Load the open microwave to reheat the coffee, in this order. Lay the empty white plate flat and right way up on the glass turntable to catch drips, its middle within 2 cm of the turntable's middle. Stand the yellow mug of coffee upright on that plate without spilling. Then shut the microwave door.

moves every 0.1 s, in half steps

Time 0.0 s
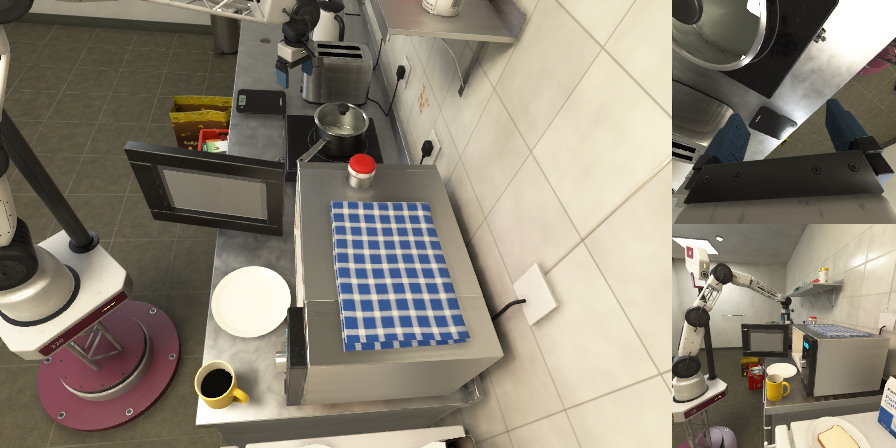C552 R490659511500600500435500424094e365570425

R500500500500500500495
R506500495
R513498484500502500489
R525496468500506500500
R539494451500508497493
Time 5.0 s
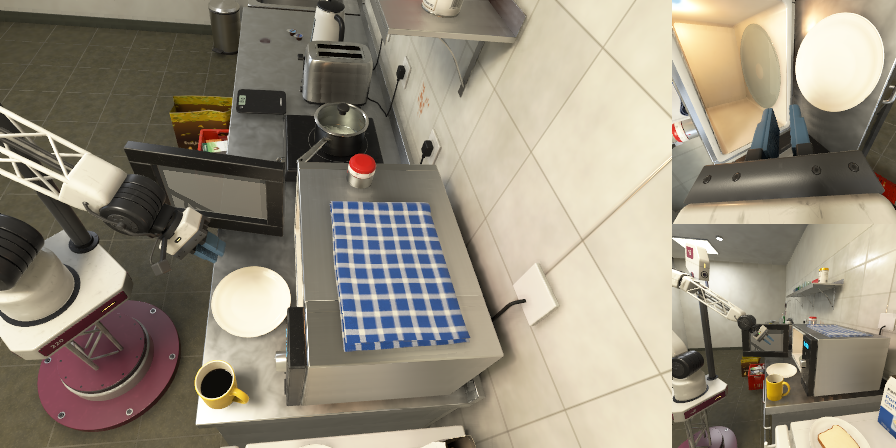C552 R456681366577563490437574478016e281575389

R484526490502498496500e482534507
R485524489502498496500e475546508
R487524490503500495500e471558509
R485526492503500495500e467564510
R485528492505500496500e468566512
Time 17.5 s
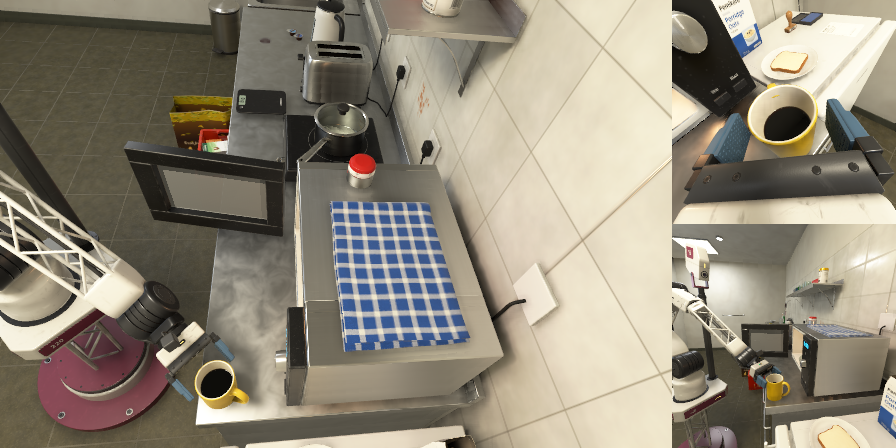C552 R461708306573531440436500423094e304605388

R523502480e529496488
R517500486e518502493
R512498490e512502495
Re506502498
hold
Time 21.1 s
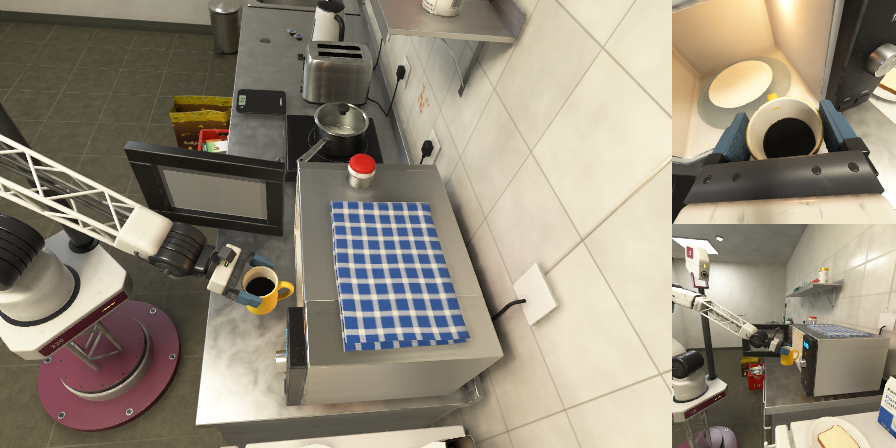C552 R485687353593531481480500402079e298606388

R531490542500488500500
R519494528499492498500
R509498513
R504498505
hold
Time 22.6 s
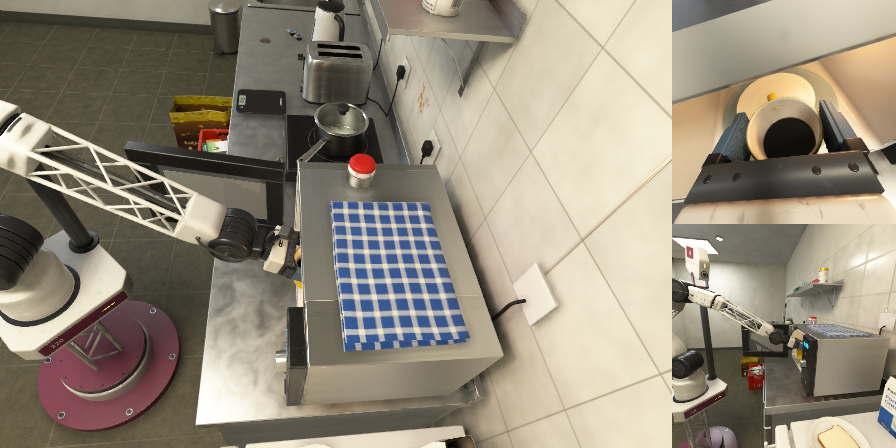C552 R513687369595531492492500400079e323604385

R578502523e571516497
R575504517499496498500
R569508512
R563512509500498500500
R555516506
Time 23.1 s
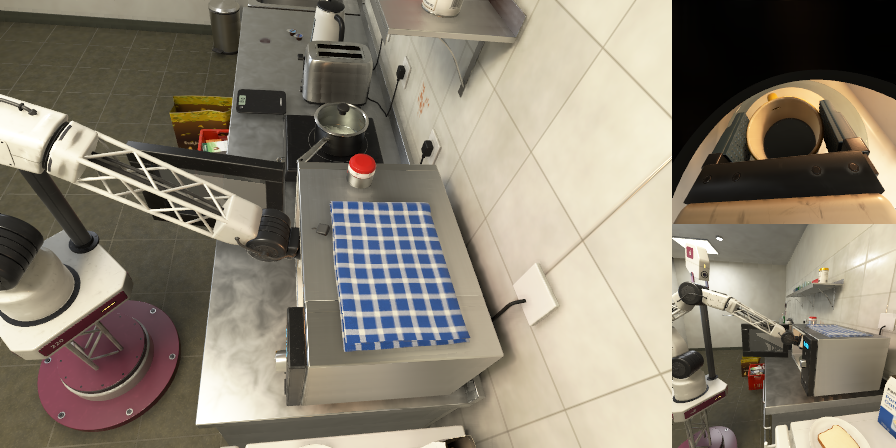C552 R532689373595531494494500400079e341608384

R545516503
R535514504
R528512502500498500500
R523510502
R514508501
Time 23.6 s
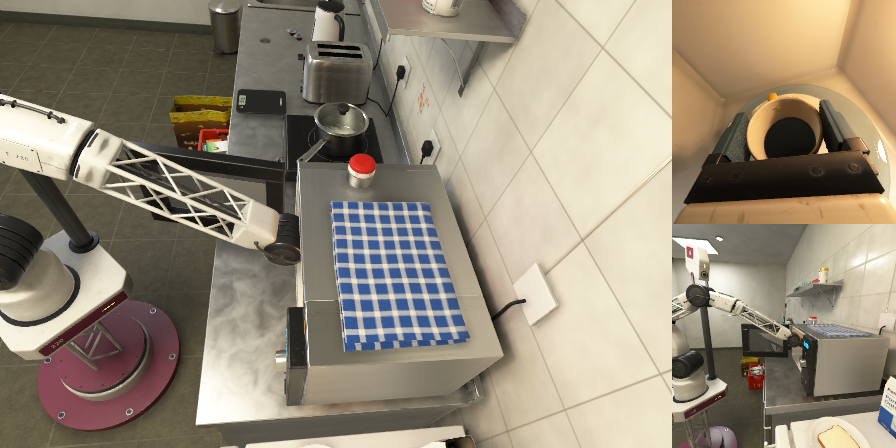C552 R540693374595531495495500400079e351610384

R508506501
R506504500500500500515
hold
hold
hold
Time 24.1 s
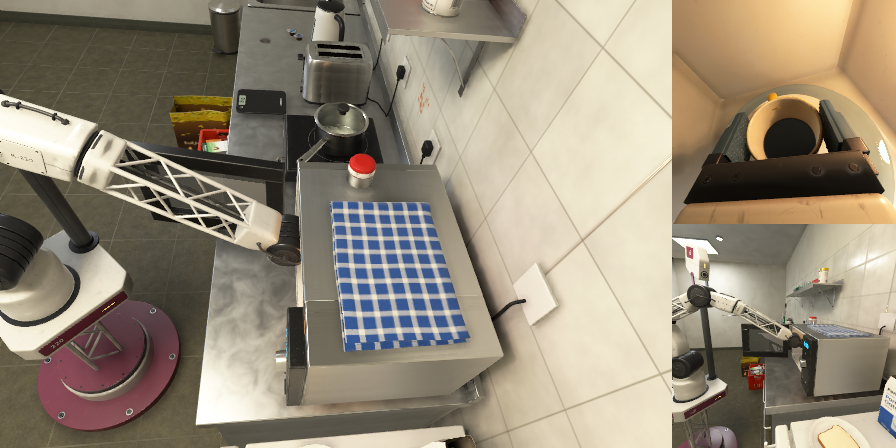C552 R541693374595531495495500400086e352611384

hold
hold
hold
hold
R492500499
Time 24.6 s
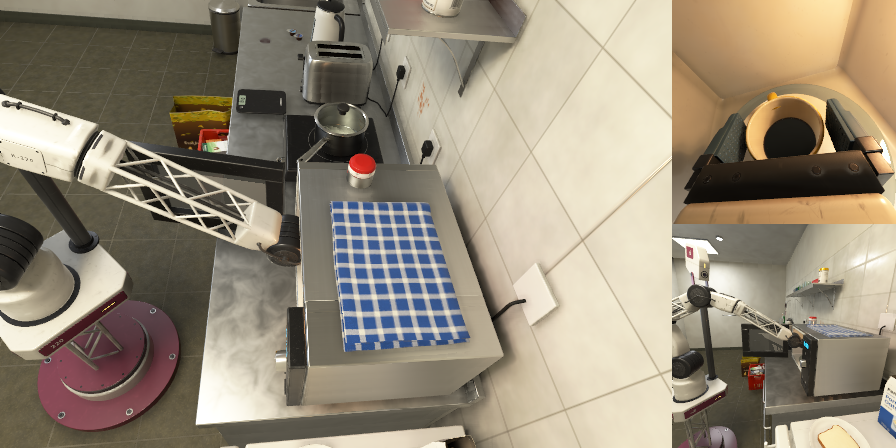C552 R541694374595531495495500400094e352611384

R482500500
R467498502
R453498503
R437496504500500503500
R425494504500500506500
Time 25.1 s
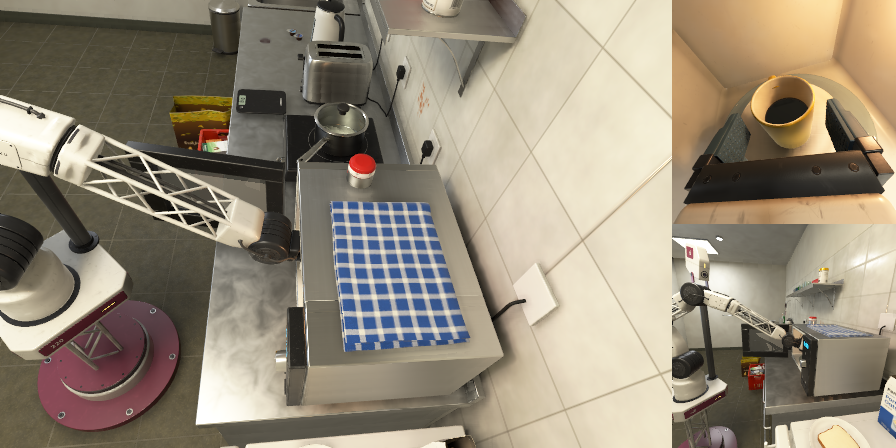C552 R529693375595532495495500400094e343608384

R410488503501500510500
R400486504502500514500e402480505
R395484503502500517500
R393484505500502518470
R398480503500500518500
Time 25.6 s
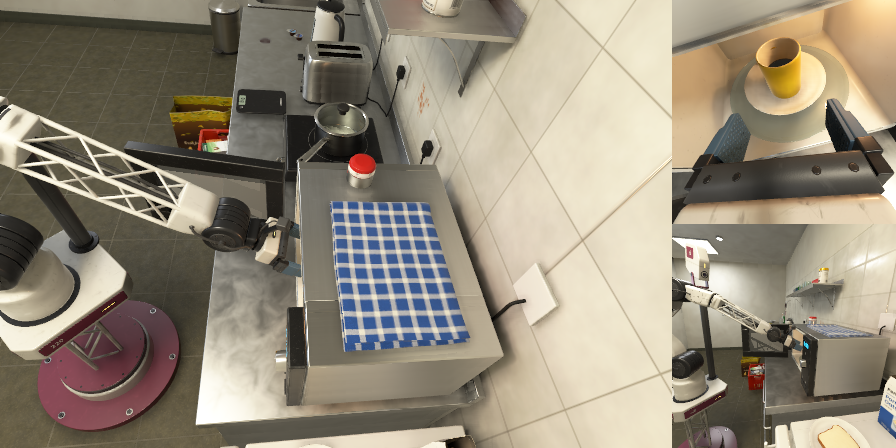C552 R502689376590544495495500400094e318603385

R405472505501500520460
R411458507502500524460
R417442508502500530460
R424428510502500533460e425472504
R428420511502498536460e434474503
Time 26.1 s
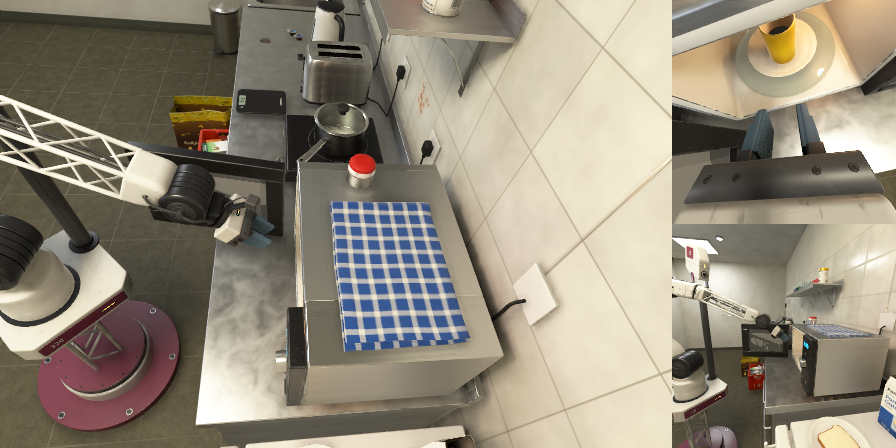C552 R480675378577564496495500400024e295596387

R432418522502496536469
R438422535500494534500
R446428551500492531500
R452432567501490528500
R457438579501488526500
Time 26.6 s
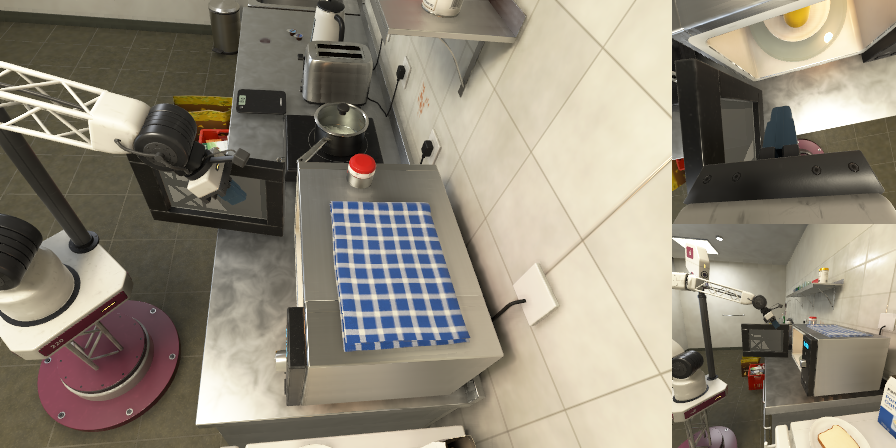C552 R465656390557582501502500400000e283589386

R457442585500486524500
R455452589498488520500e486492483
R452462591500492516500
R448478592500496513500
R445488592
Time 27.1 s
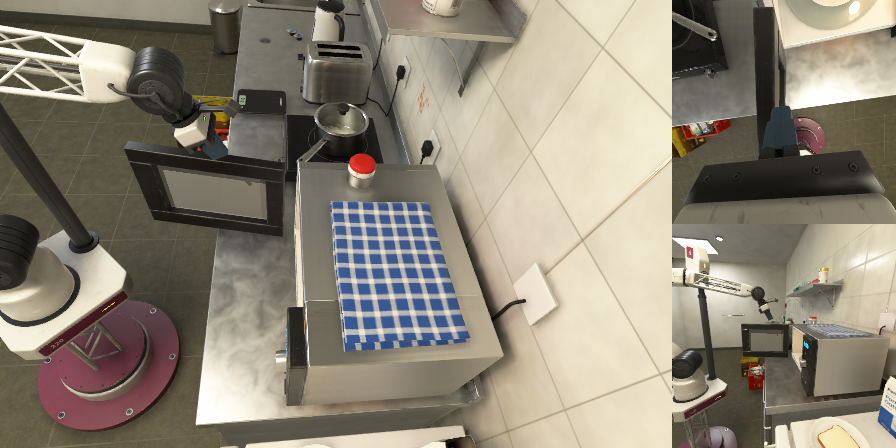C552 R452647413545589504509500400000e278587380

R443498593501500504500
R445504589501500504500
R455522573e493512474
R466538556500500503500
R480556533
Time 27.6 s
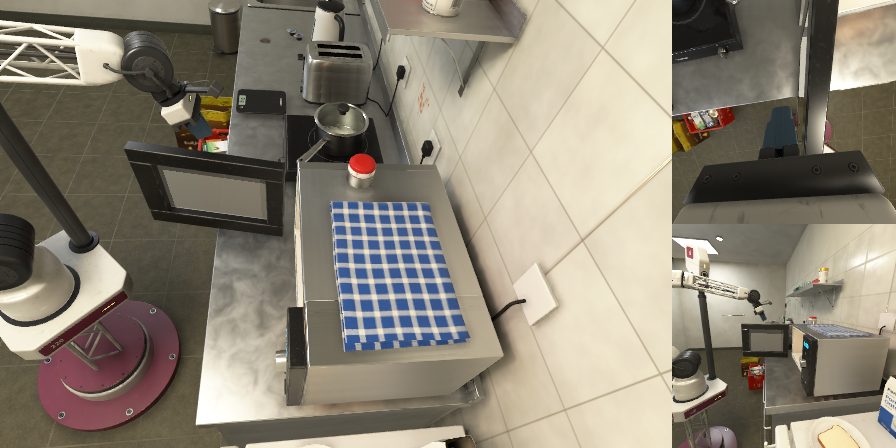C552 R440652432542590503509499400000e274589373

R492564515
R498556504
R500538503
R500518500
R500508500
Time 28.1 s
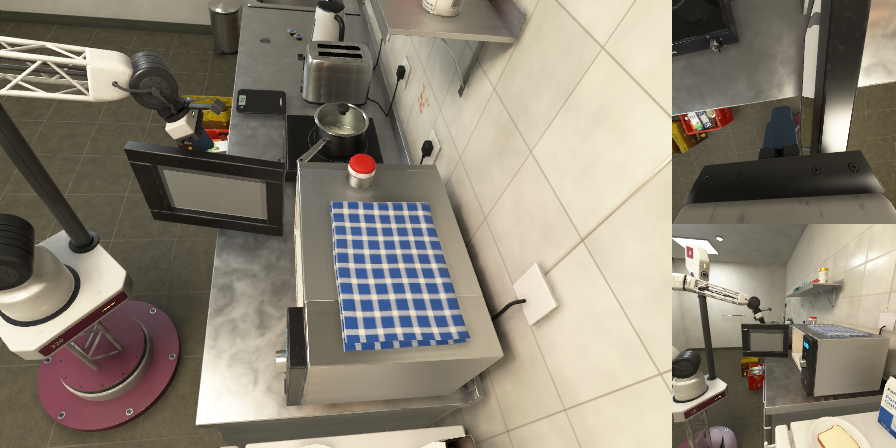C552 R440663433542591503509500400000e276590373

hold
hold
R499500493
R497500481
R494500463
R490500445
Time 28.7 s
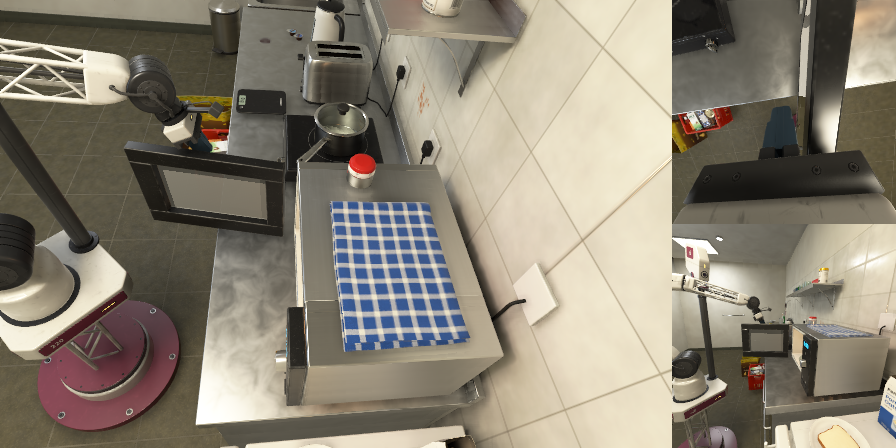C552 R439663430542591504509500400000e274590373

R486500428e455514509
R484500414e451516516
R487500405e454512523
R493500403e466506531
R503500402e483502538
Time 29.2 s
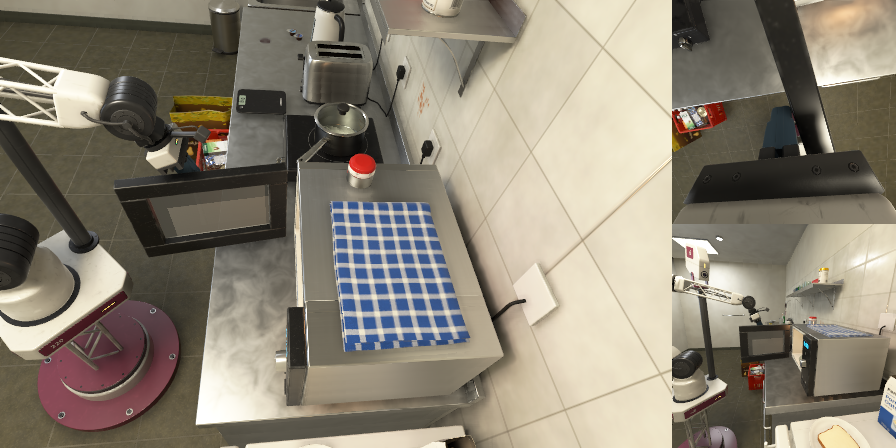C552 R436663409542591504509500400000e263593378

R513500402e500498543
R526500404e517494541
R536500406e534492537
R545500411e550488531
R553500415e562486523
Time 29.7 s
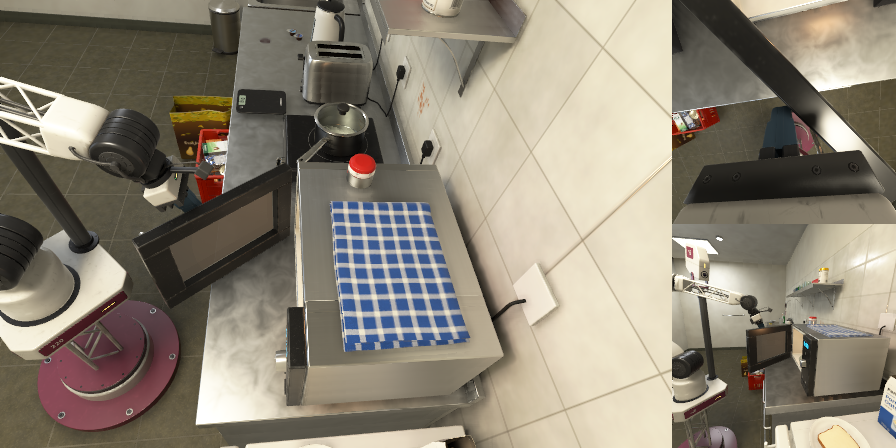C552 R443663382542591504509500400000e268591388

R561502421e573484514
R565500428e577486507
R566500438
R565500450
R563502459
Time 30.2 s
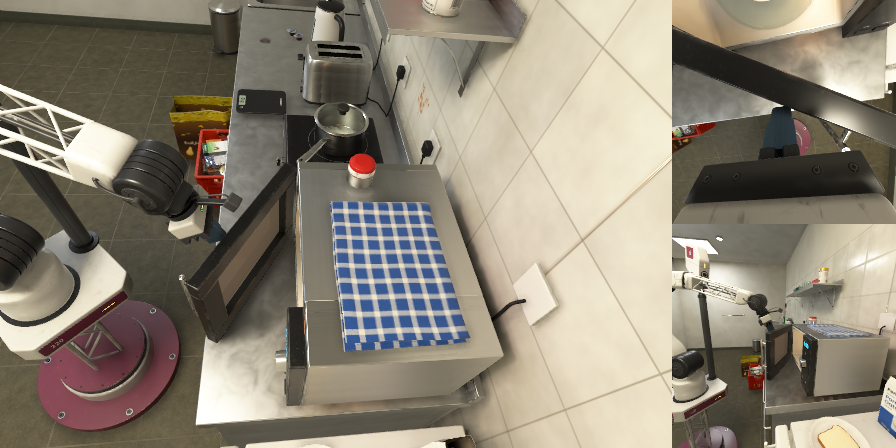C552 R460663364542591504509500400000e288588390

R558500466
R557500472
R557500475
R556500479
R552500481
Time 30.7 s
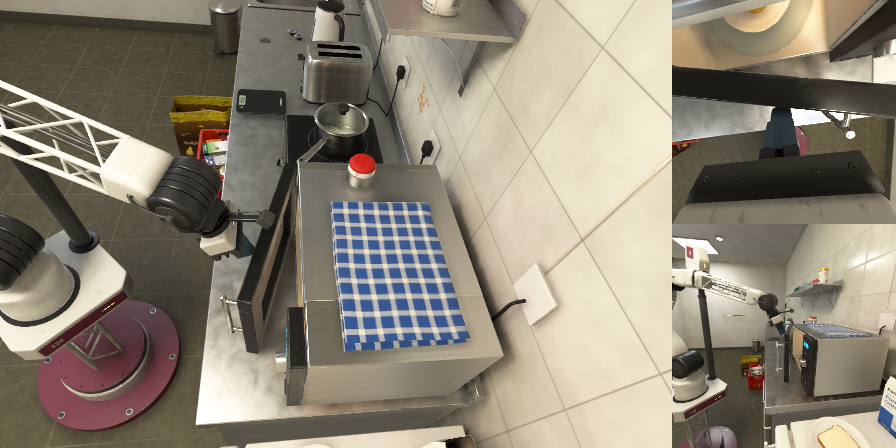C552 R475663356542591504509500400000e304585387

R548500485e548506491
R544500486
R536500490
R532502494
R526498496
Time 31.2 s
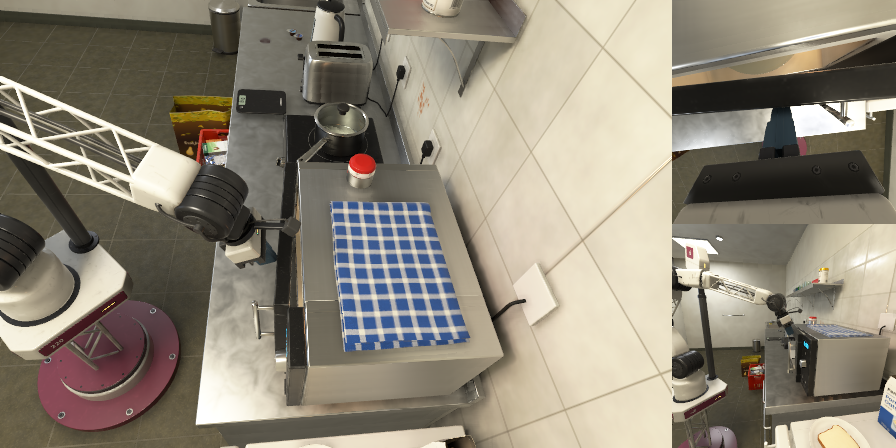C552 R485663354542591504509500400000e315586384

R520502499
R517500501
R517500501
R517500501
R508502501
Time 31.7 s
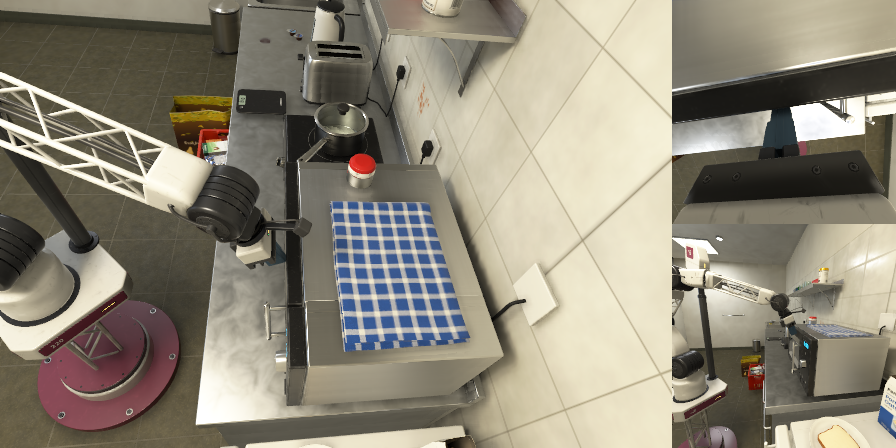C552 R490663353542591503509500400000e319586384

hold
hold
R500500500
R489500499502500499531
R469498498
R449494496500500500540
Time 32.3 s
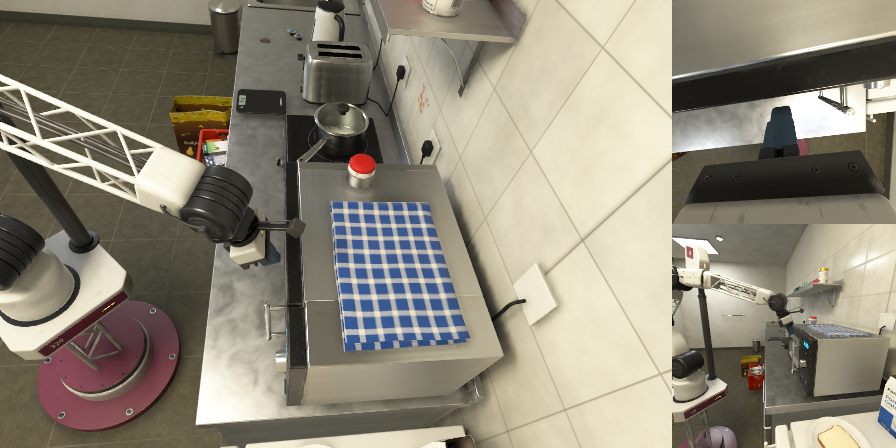C552 R485663353542591504509500400000e316586384

R434486493500500500540
R425480493500500500540
R423472493500500500540
R427472494500500500540
R442478497500500500540
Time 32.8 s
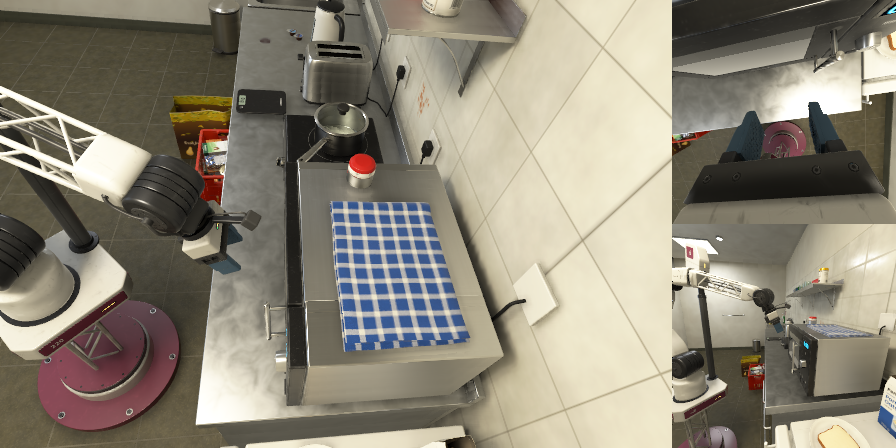C552 R467657351543590504509500400063e298585389

R462486498498500501538
R482494497
R494498500
hold
hold
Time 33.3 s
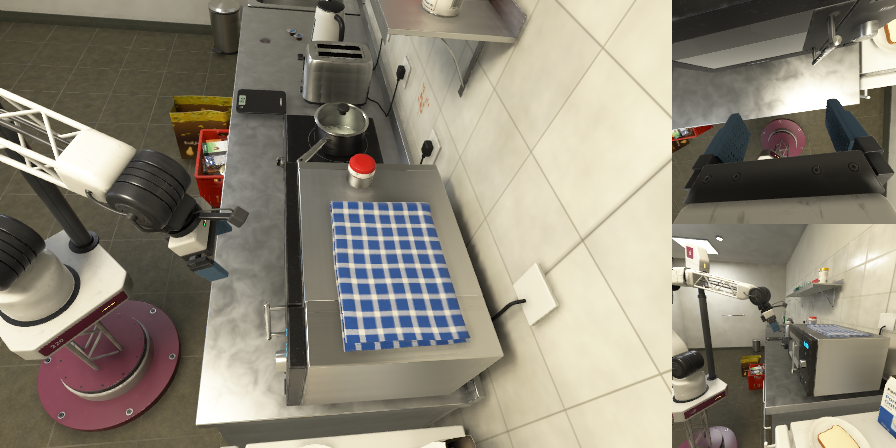C552 R463656351542591503509500400094e293585390

hold
hold
hold
hold
hold
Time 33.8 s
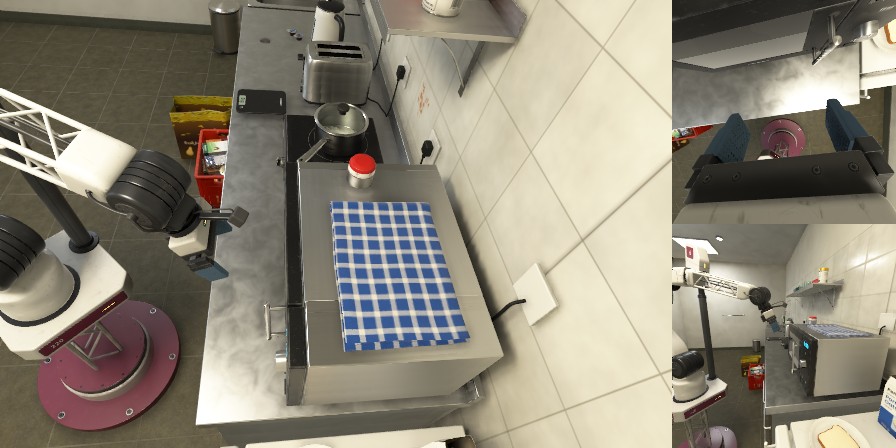C552 R463656351542591503509500400094e293585390

hold
hold
hold
hold
hold
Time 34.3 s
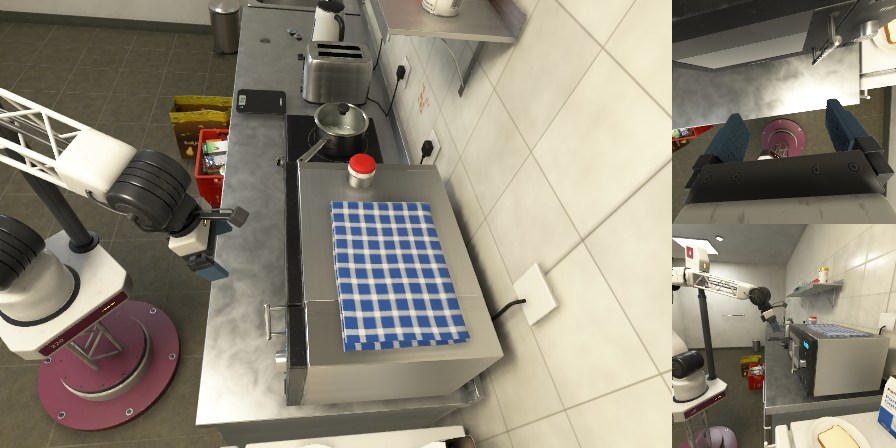C552 R463656351542591503509500400094e293585390

done
